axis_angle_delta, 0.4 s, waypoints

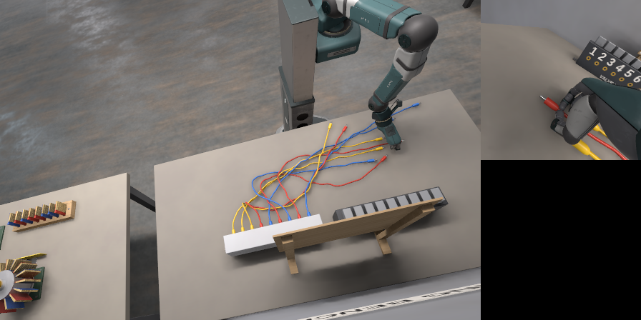R 239 -399 814, 24 1 -97, 5 -100 0, 0, tips 19 37 104, 19 53 106, 7 44 64. Base. Camera -331 -909 2004, -9 45 -89, 97 -16 -18

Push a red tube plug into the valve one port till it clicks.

position: 0.1 -0.5 2.5; rotation: 0.49 -0.36 -0.79 4.2; gripper: 0.0; thumb: 0.0 1.0 -0.4; index: 0.2 -1.1 -0.4; middle: 0.0 0.2 -0.2
base: 0.0 0.0 0.0
